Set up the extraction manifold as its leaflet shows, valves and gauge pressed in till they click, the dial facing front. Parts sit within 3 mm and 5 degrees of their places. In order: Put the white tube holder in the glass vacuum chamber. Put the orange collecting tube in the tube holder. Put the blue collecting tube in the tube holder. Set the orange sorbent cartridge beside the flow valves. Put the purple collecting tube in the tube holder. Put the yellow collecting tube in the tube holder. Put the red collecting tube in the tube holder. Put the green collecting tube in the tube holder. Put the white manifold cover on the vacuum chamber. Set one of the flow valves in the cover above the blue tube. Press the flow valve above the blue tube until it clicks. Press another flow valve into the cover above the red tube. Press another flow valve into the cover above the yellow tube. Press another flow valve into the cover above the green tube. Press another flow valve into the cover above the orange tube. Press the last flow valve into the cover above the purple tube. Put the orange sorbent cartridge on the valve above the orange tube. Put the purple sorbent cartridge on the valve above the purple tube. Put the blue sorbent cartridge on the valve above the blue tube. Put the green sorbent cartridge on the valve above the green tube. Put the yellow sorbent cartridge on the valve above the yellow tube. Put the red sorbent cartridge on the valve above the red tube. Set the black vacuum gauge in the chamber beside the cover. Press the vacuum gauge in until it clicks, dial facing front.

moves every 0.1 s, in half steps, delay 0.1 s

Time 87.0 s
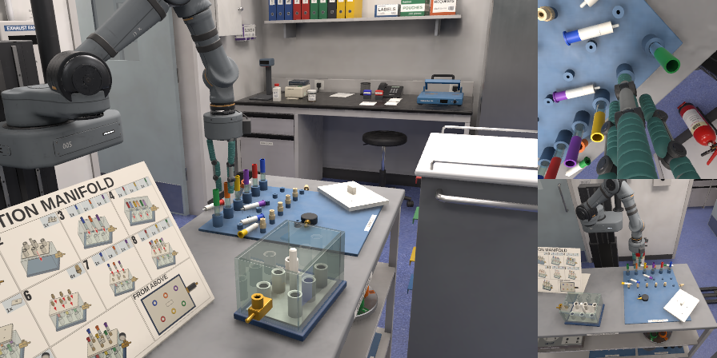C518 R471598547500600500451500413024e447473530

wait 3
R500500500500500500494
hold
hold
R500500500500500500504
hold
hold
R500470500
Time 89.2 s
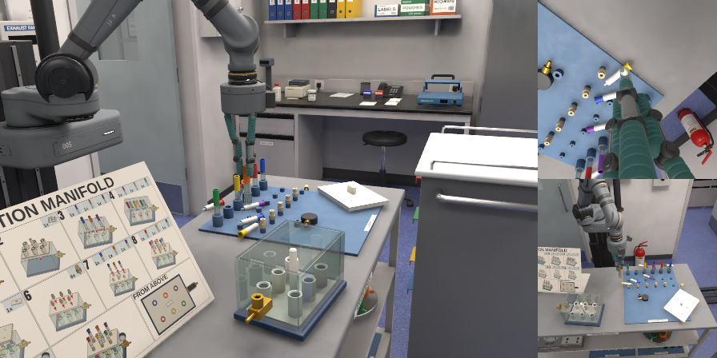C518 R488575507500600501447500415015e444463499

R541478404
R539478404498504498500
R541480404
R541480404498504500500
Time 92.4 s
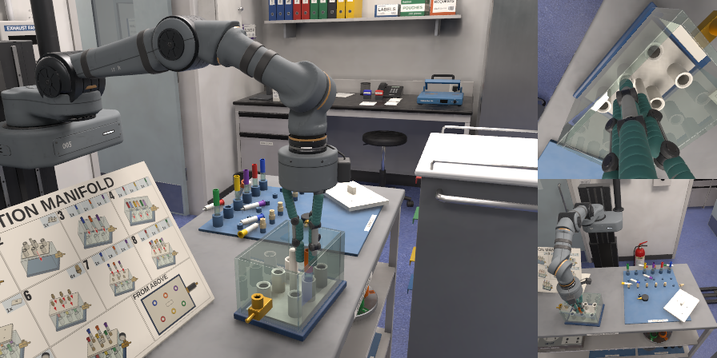C518 R516596439501600501440501420014e465503462

R500502498500500500506
hold
hold
hold
hold
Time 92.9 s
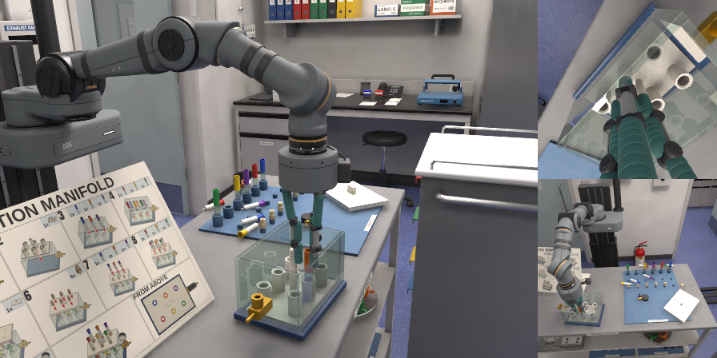C518 R516596439501600501440501420021e465503462

R502470502
R500440506500500500511
R496438532e486454514
R490456562e484446528
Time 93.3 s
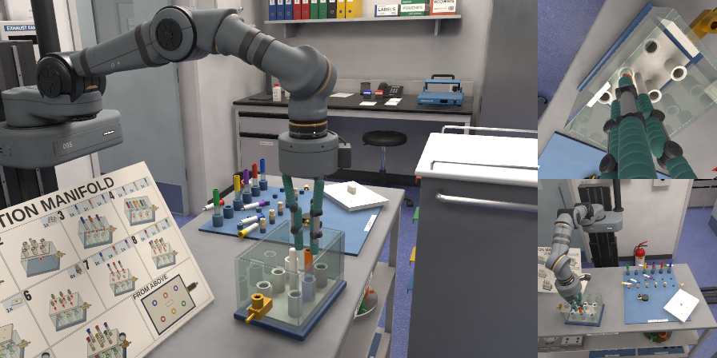C518 R516590439501600501440501420021e464499463

R487478586e490444544
R487496598
R487504606500500502500
R485504604
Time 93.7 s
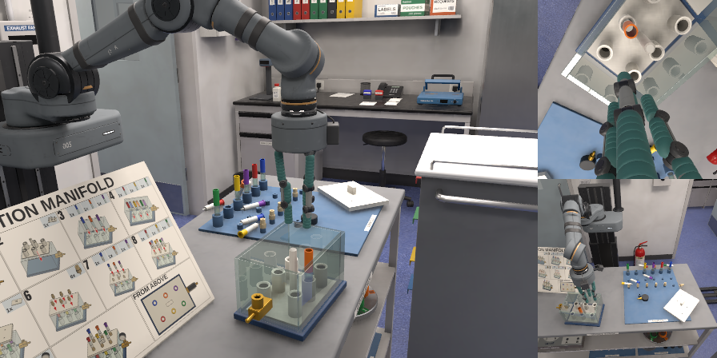C518 R514584456501600500440501420032e461487472

R485504604
R485504602
R487504604
R487504604
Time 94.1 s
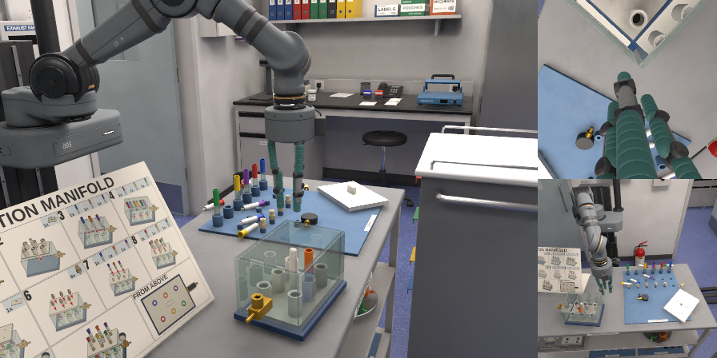C518 R510585482501600500440500420032e460480484

R485504604
R485504604
R487504604
R487504604
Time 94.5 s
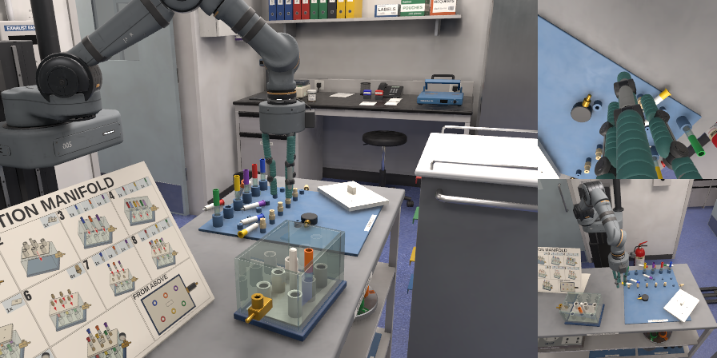C518 R507586505501600500440500420032e459478498

R485504604
R485504602
R487504602
R487504604
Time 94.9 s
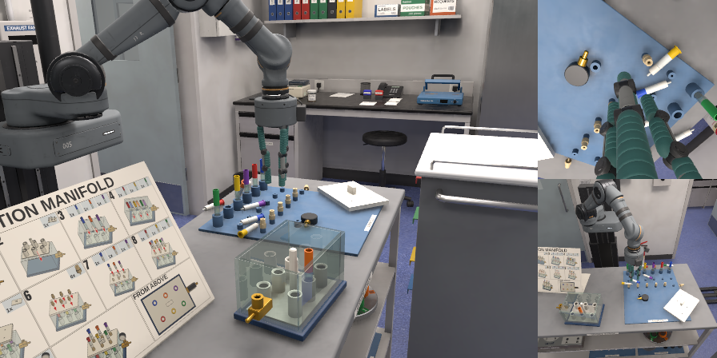C518 R504587528501600500440500420032e459477512

R487504604
R485504604
R485504604
R487504604e495520564
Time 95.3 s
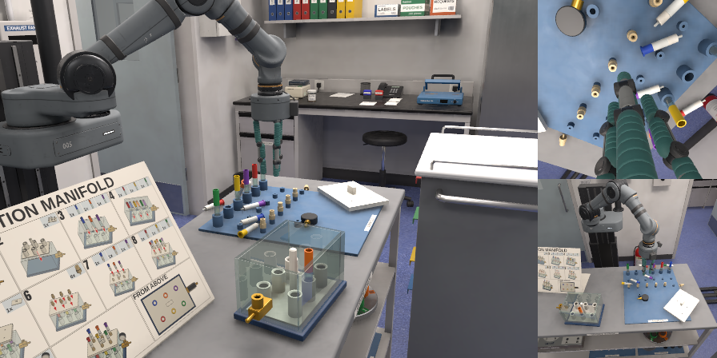C518 R502587551500600500440500420032e459479527

R487504602
R487504602
R487504604
R485504604
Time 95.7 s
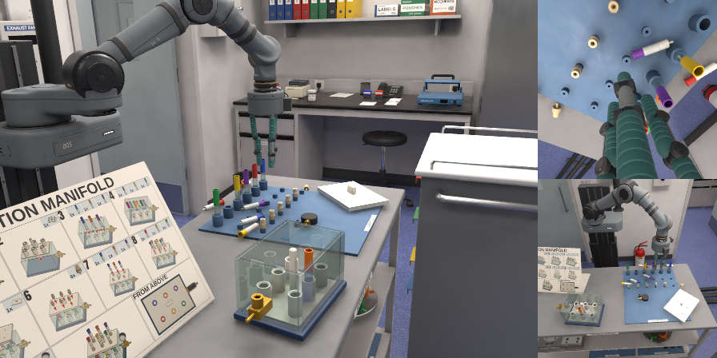C518 R499588573500600500440500420032e458483542

R485504604
R487504600
R489504586
R491504568
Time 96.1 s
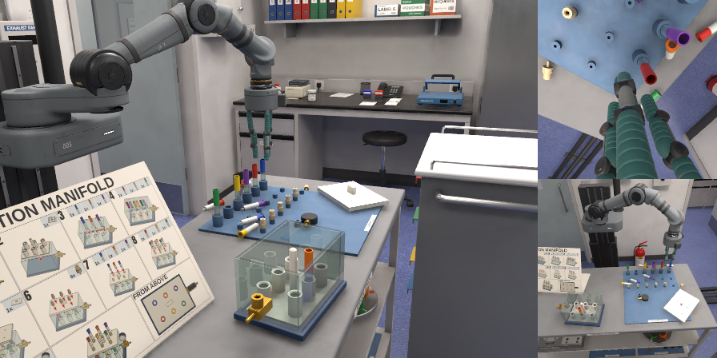C518 R496589596500600500440500420032e457489558

R496502538
hold
R502498498
hold
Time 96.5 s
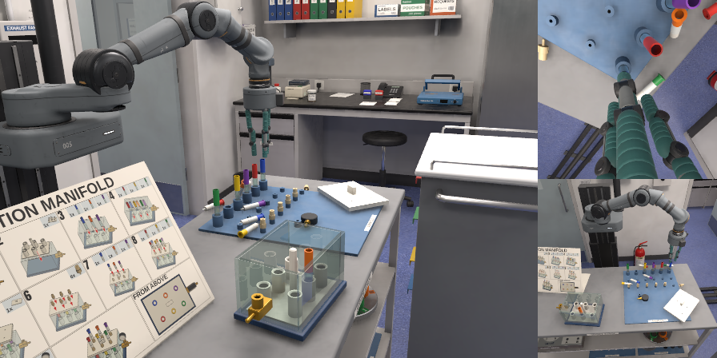C518 R495590603500600500440500420032e456492565

R500502500
R502518500
R502536498
R504542498
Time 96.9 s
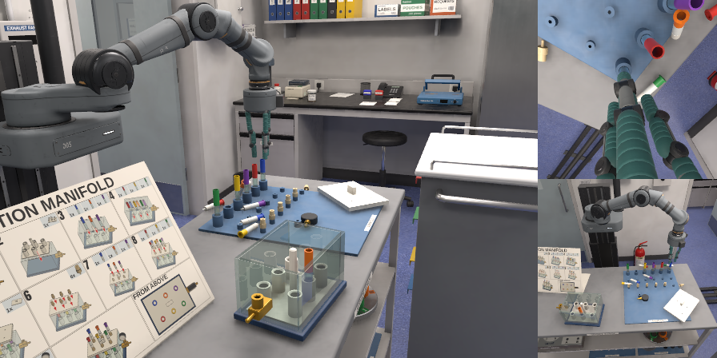C518 R495592602500600500440500420032e456493565

R502536500
R500520500
R498506500500500500500
hold
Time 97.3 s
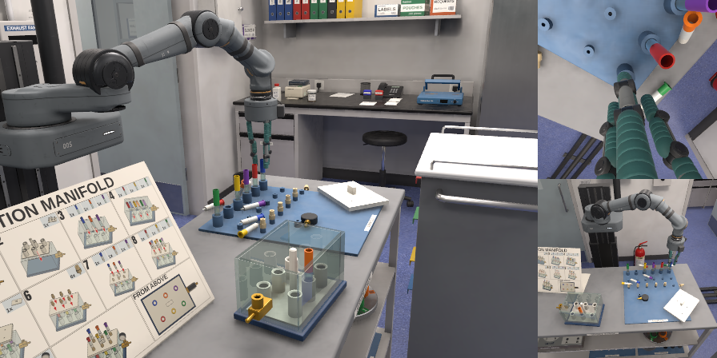C518 R495598602500600500440500420032e457497566

R500500500500500500478
R502500500
hold
hold
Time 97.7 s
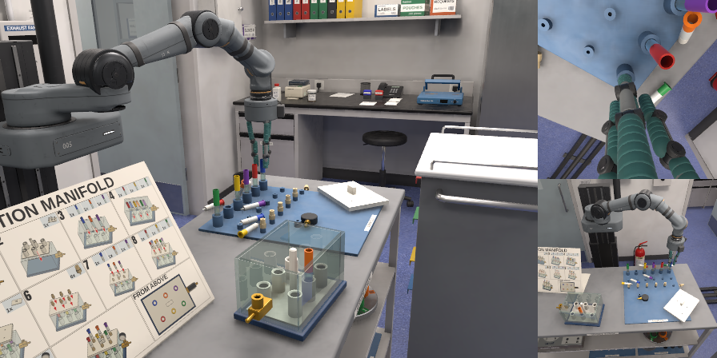C518 R495598602500600500440500420022e457497566

hold
hold
hold
R500500500500500500494
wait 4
R500468500
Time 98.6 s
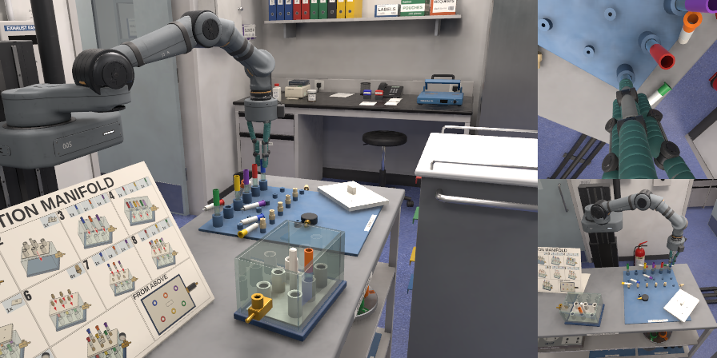C518 R495599602500600500440500420015e457498566

R500438496
R502428478
R506436454500502500500
R515454424
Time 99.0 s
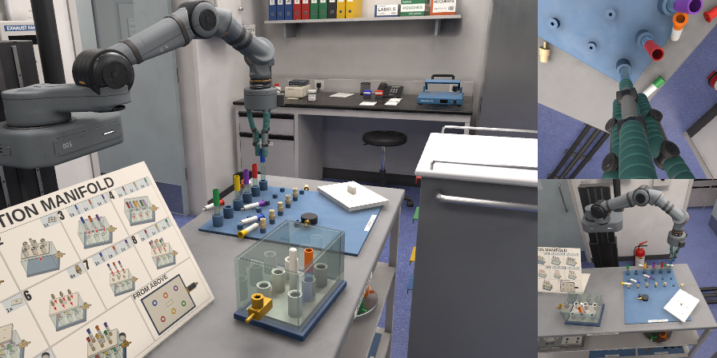C518 R495590601500600500440500420015e456490563

R519474404498502502500
R519484396498504502500
R519484396
R519482396500502502500
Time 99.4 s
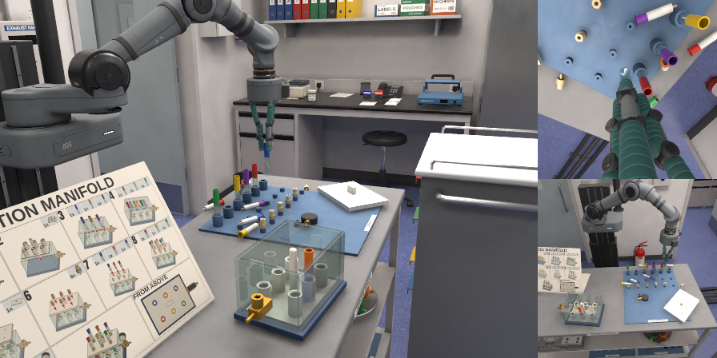C518 R499581581501600500439500421015e457482548

R517484396500504502500
R519484396
R519484396498504500500
R519484396498504500500e501490432
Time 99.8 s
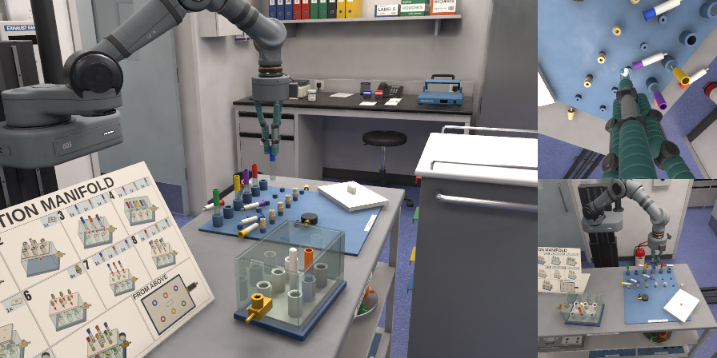C518 R503577558500600501437501422015e457476533

R519484396498504500500
R521482396500504500500
R521484396500504500500
R519486398498504502500
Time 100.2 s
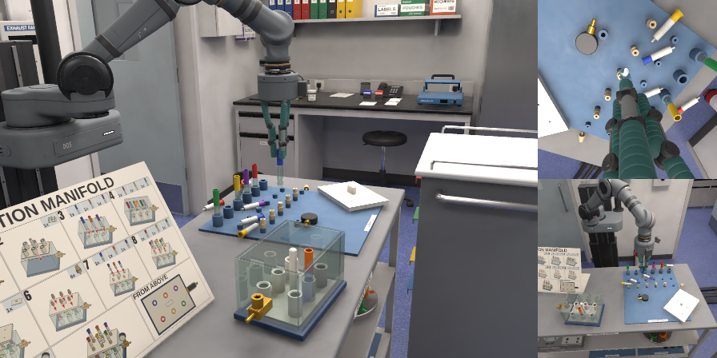C518 R507574538501600500435500424015e457473518

R519484398498504500500
R519482396500504500500
R519482396500504500500
R519484396498504500500
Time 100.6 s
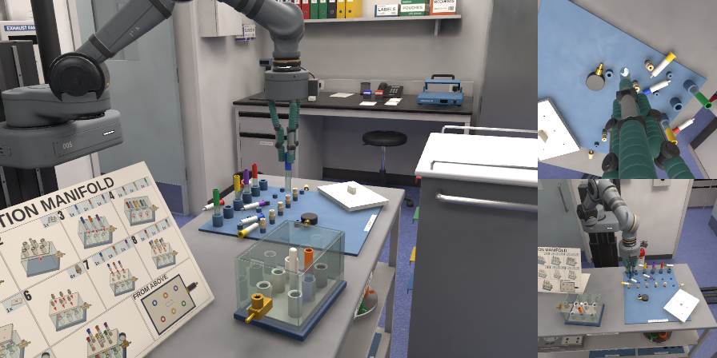C518 R512570513500600500433500426015e458472504

R521486396498504500500
R521484398500504500500
R519484396500504500500
R519484396498504500500
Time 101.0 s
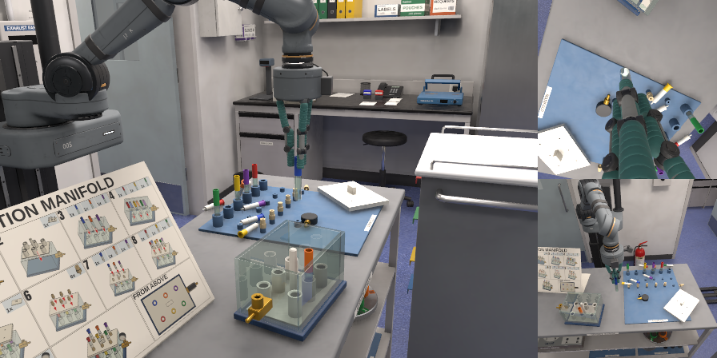C518 R516566490500600500430500428015e460475492

R519486396498504500500
R521492398
R521504400498504498500
R519532412
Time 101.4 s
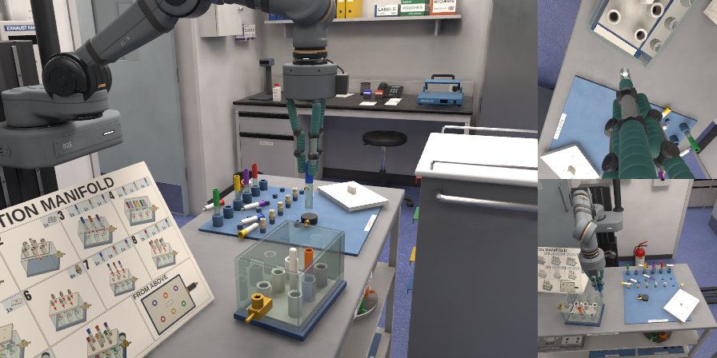C518 R520563467499600500429500430015e463482481

R515560428498502500500
R510570454
R508564482
R506538496
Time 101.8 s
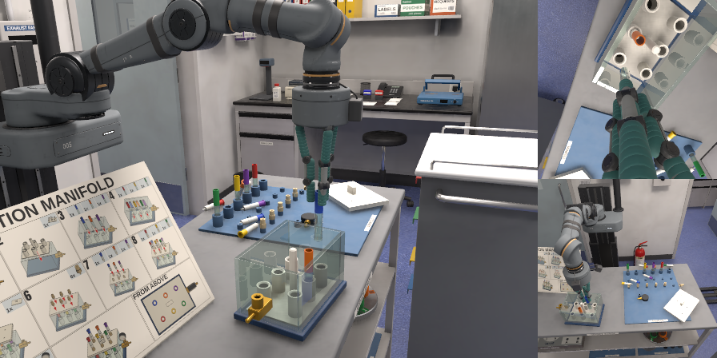C518 R522574451499600500427499431014e468496472

R502512502500500498500
hold
hold
R500520500
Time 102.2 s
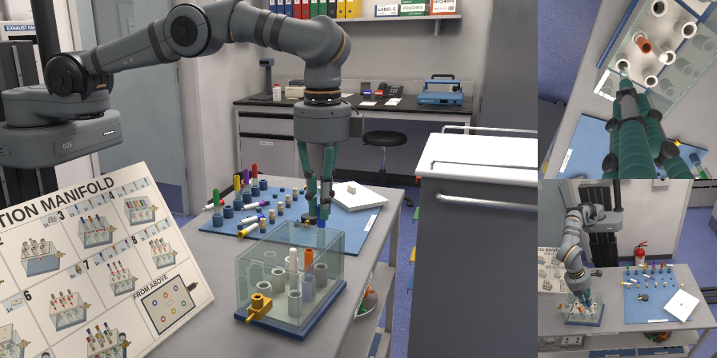C518 R523579451500600499427500431014e468497472

R500538502500500498500
R502536502
R502524500
R500526500
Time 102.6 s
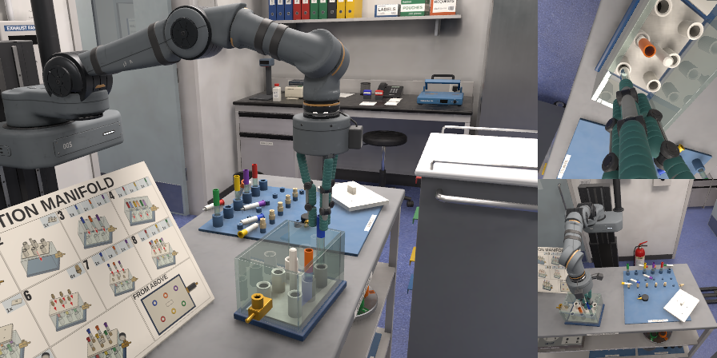C518 R523584451501600500427500431014e468499472

R500534500
R500536498
R500532496
R500526498
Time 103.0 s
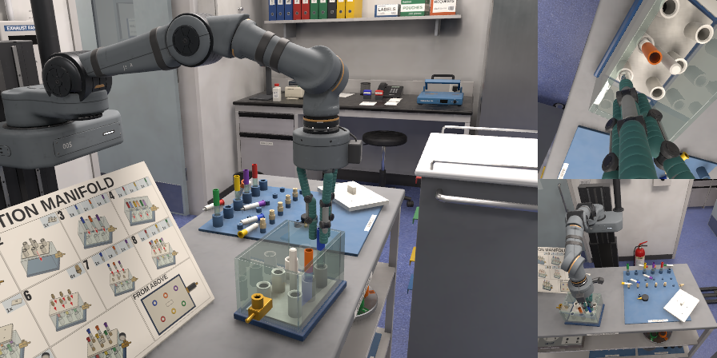C518 R523591451501600500427500431014e469502471

R500520500
R500510500
hold
hold
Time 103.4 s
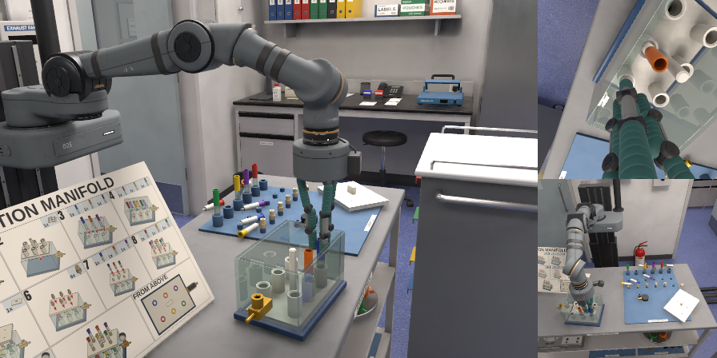C518 R523596451501600500427500431014e469504471

R500502500500500500510
R500502500500500500506
hold
hold
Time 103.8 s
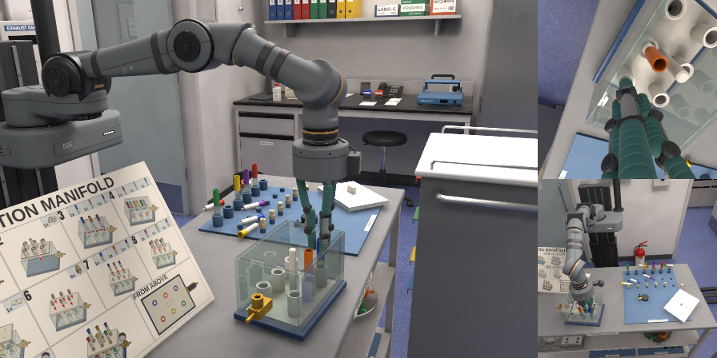C518 R523596451501600500427501431020e469504471

hold
hold
hold
hold
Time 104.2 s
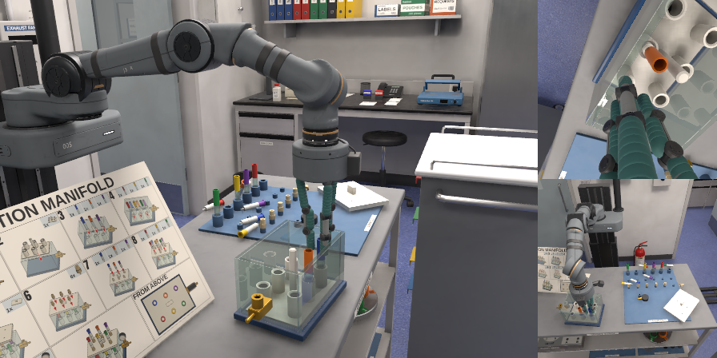C518 R523596451501600500427501431022e469504471

hold
R500468500
R498440506500500500509
R488438532500504500500e482442514
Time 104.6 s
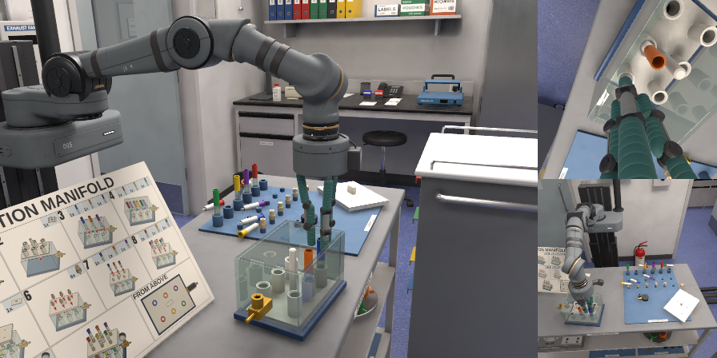C518 R523593451501600500427500431021e469502471

R478454562498506500500
R471476582498508498500
R467494596500508498500
R465502602500510500500
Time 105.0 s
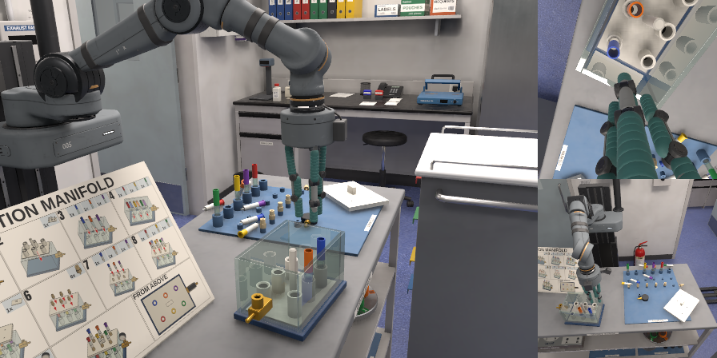C518 R519583462503600498425501434030e464488477

R463504600498510500500
R463504600498510498500
R465502600500512498500
R465502600500514498500
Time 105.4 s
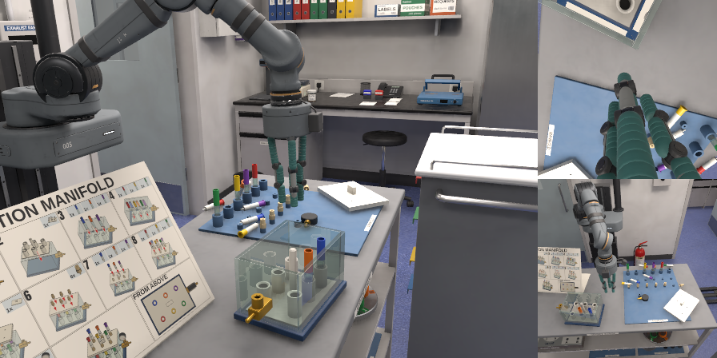C518 R511584484504600496420501440030e459477489

R465504600498512496500
R465504600498512496500
R465502600500514498500
R465502600500514498500e484494560
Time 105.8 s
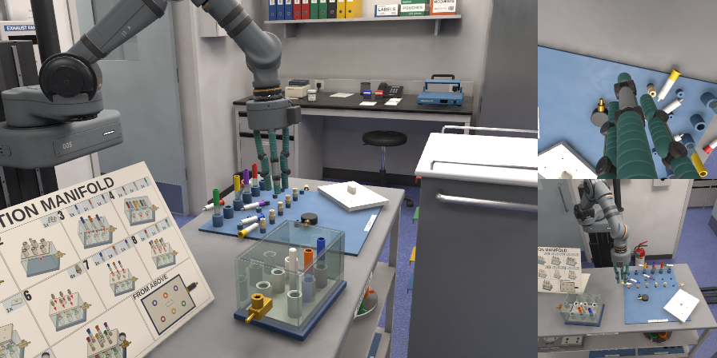C518 R503585509508600494414504449030e455472502

R465504600498512498500e482498562
R465502600498512498500
R465502600498514496500
R465504600498514496500
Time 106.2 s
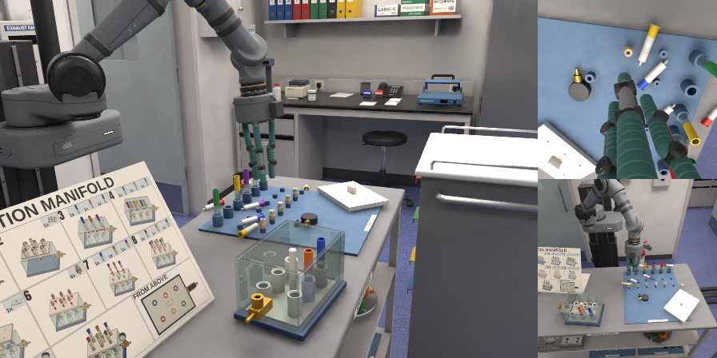C518 R495585531509599492409505458030e451471516

R465504600498512498500
R465502600498512498500
R467502600500512496500
R465504598500510496500
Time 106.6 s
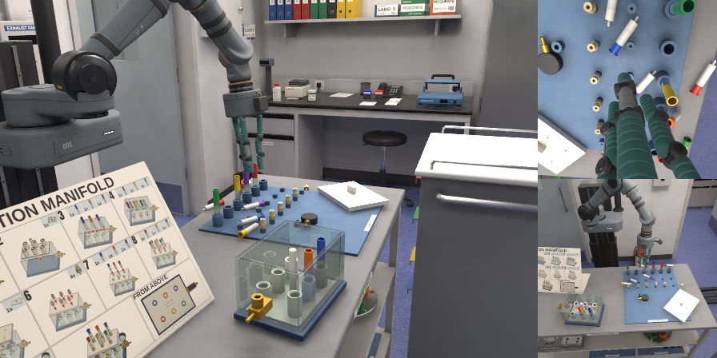C518 R488586553511599489406507467030e447471532

R465504600498508498500
R465502600498510498500
R467506596498508498500
R475522572500506498500
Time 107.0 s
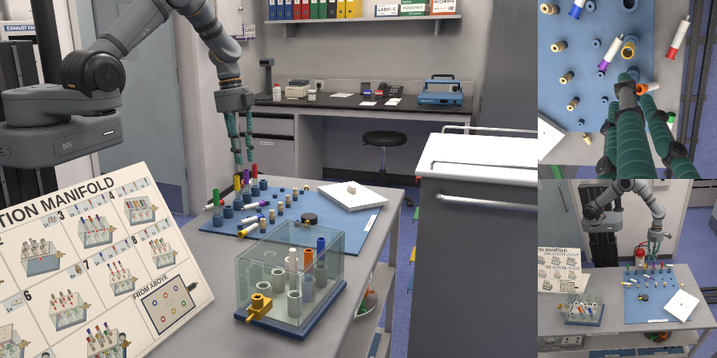C518 R480587575512598487404508474030e443474548

R484536544500504498500
R494526518
R500508506
hold
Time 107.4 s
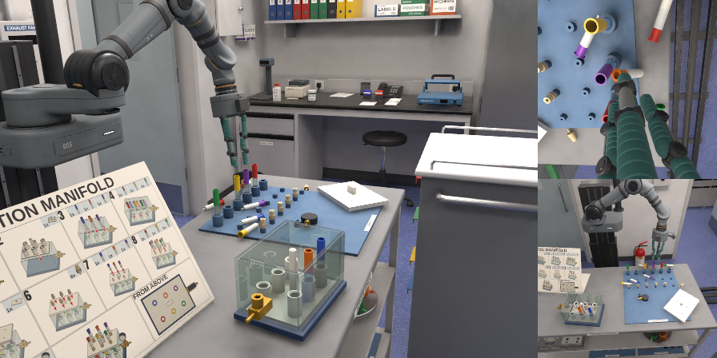C518 R477592583513598486403509476030e442480558

R500500500502500500500
R500500500
R500504498
R500526500502504502500
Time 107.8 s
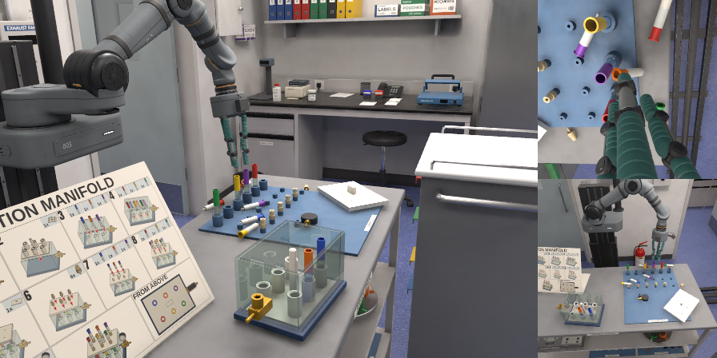C518 R477592583513598487403509476030e442480558

R498550502504508504500
R500558502506510504500
R502554502506508504500
R500538500504504502500
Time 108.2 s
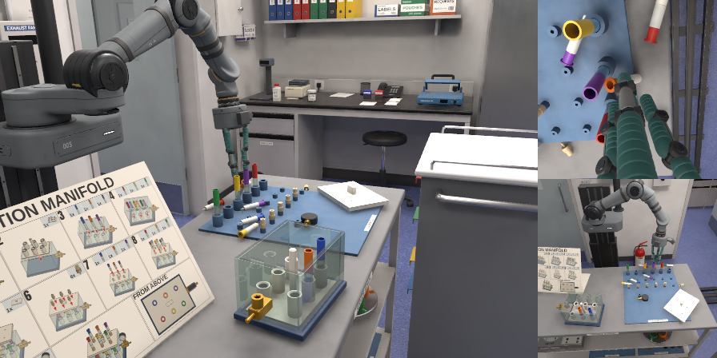C518 R477602584509599488402507482030e445485559

R500526500
R500530500
R500540500
R500528500
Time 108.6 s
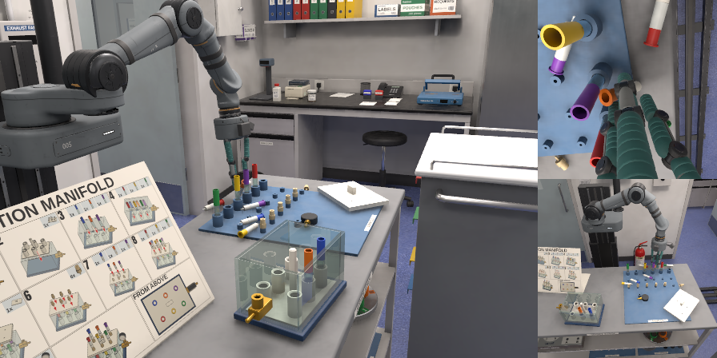C518 R477610583509599489402507483030e447491561

hold
hold
R500498500500500500470
R500500500
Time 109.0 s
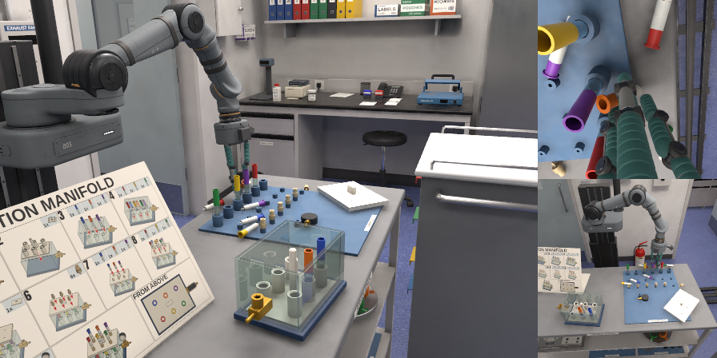C518 R477612584509599490402507483029e448493561

hold
hold
hold
hold
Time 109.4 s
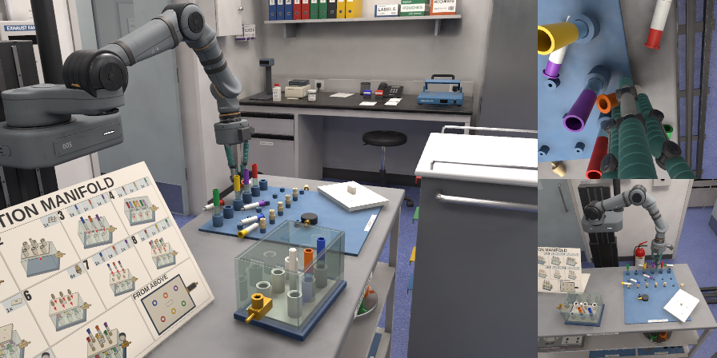C518 R477612584509599489402507483018e448493561

hold
hold
R494478510
R486452516
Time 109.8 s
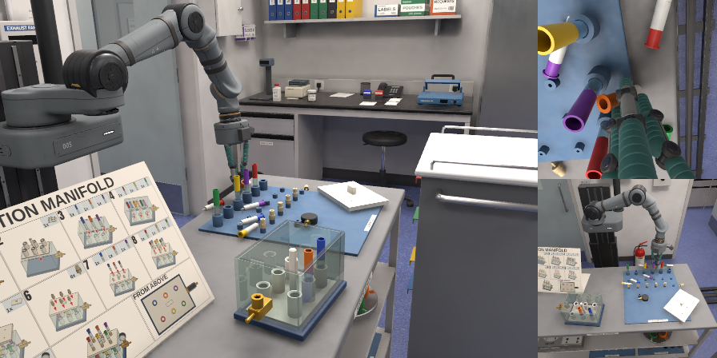C518 R477612584509599490402507483017e448493561

R488426514496496496500
R496410506492492492500
R508404502488486486500
R522410504484482480500
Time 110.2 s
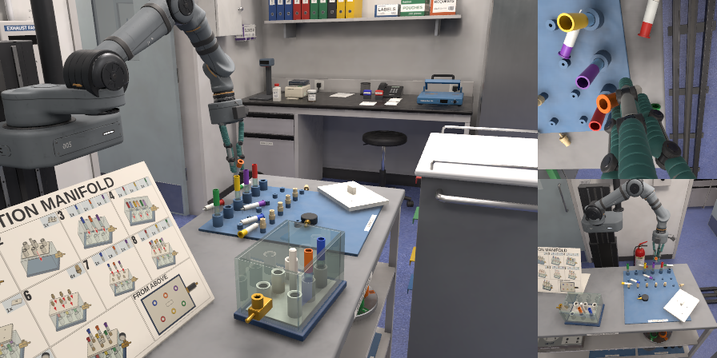C518 R475594586514598487403511479017e442483560

R542434512480482478500
R560460520480480476500
R572494525480480476500
R576518527482480476500
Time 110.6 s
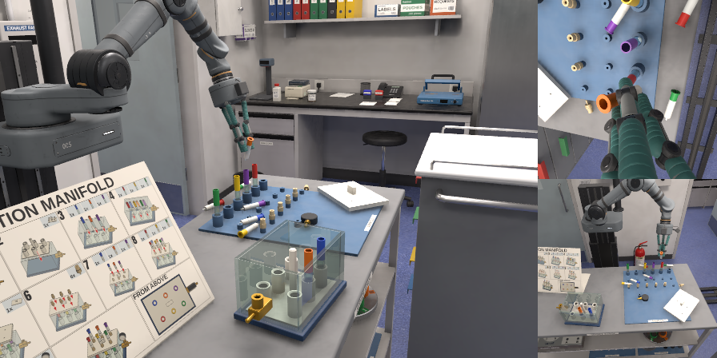C518 R485582589532592479410522462017e438478563

R574532527482478476500
R570542525482478474500
R566558523484478474500
R558570520486480476500
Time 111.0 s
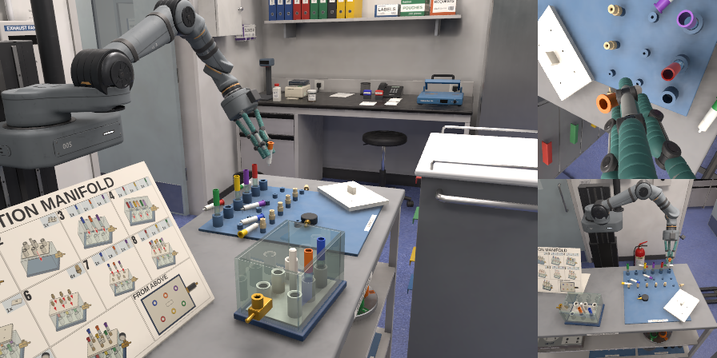C518 R500590594550582472421530446017e441490574

R538570514490484484500
R518560508494490490500
R508536502
hold
